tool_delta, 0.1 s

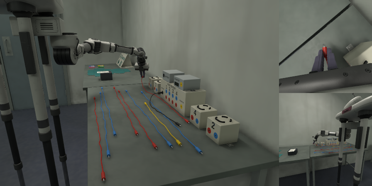R 25 331 1597, 8 91 41, 98 0 -21, 10. Base. Camera 1239, 0 29 96, 100 1 0

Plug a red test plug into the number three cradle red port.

R483497491489500524490 B500500500
